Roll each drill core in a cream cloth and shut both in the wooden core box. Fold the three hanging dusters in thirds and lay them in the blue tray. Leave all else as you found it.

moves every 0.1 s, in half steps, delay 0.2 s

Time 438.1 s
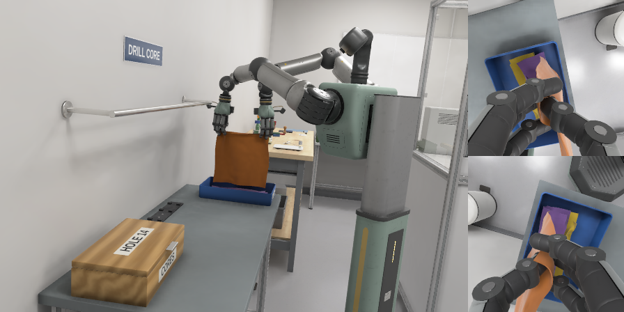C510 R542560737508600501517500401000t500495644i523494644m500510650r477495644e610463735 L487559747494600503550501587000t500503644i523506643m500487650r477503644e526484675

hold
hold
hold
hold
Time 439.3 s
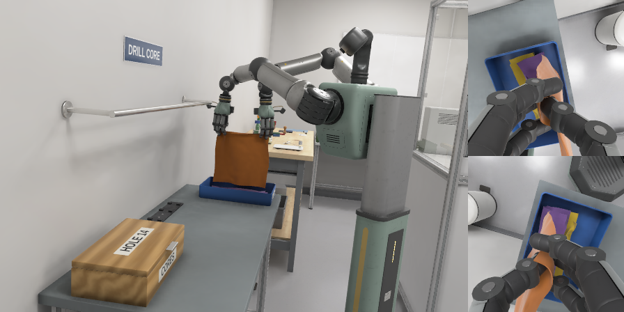C510 R542560737508600501517500401000t500495644i523494644m500510650r477495644e610463735 L487559747494600503550501587000t500503644i523506643m500487650r477503644e526484675

hold
hold
hold
hold
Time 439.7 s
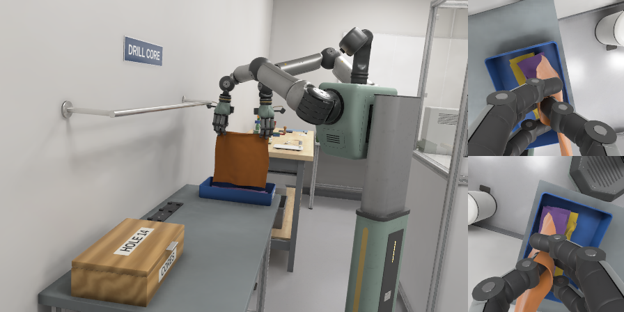C510 R542560737508600501517500401000t500495644i523494644m500510650r477495644e610463735 L487559747494600503550501587000t500503644i523506643m500487650r477503644e526484675

R502500504502500500500 L502502500502502498500
R503502510504502500500 L503504508504502496500
R503506518508502500500 L505506516508502497500
R505508524508500502500 L507508522510502499500
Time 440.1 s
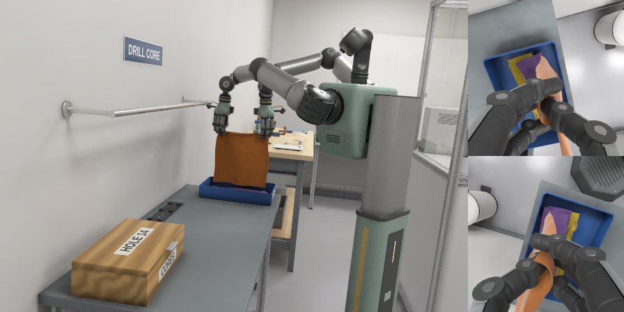C510 R542560738508600502517501401000t500495644i523494644m500510650r477496644e610463735 L487559748495600504551499586000t500503644i523506643m500487650r477503644e526484675

R507508524508500502500 L507510524510502501500
R507510524510502503500 L508512527510504501500
R505512518508502500500 L509514523508504498500
R505514512506502500500 L505516514506502498500
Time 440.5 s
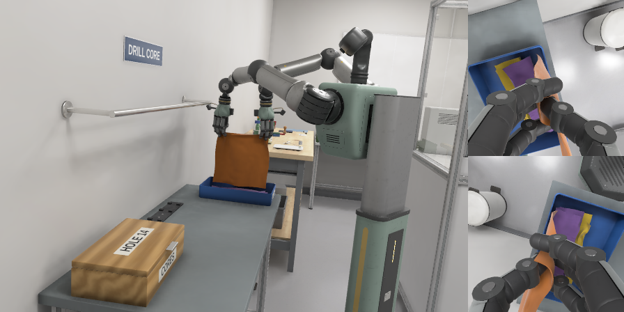C510 R543562743507599508516507402000t500495644i523494644m500510650r477496644e610464735 L488562754496599511552493585000t500503644i523506643m500487650r477503644e525487675

R502514506 L504516506
R502512500 L502514498
R502508494498500500500 L503510490500500500500
R503504488496498500500e494502498 L501506482498498502500
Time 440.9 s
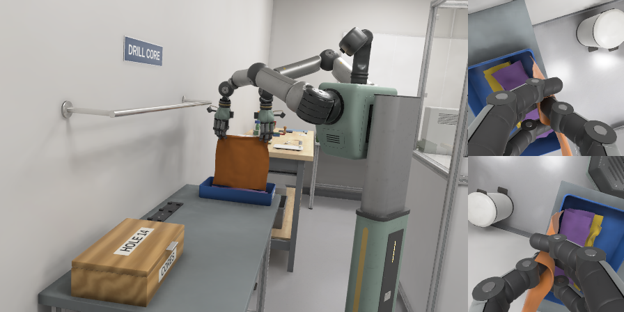C510 R543566746507599512515511402000t500495644i523494644m500510650r477496644e610465736 L489565757497599514553490584000t500503644i523506643m500487650r477503644e525490676

R501502482496498500500 L499504476496496502500
R499500478496496500500 L498502470496496502500
R499502476494496500500 L498502466494496502500
R500504474492496500500 L498502464492494502500
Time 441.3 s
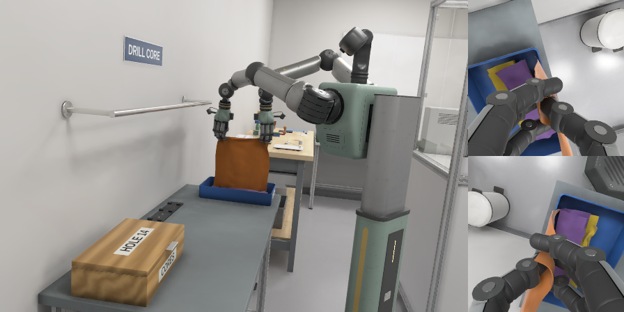C510 R543567744507599509516508402000t500495644i523494644m500510650r477496644e609465736 L488567754496599512552492585000t500503644i523506644m500487650r477503644e523489675

R500504474492496500500 L500504464492494502500
R500504474494496500500 L500504464494496502500
R500506474494498498500 L498508464492496502500
R500510472492498498500 L498510464492496502500
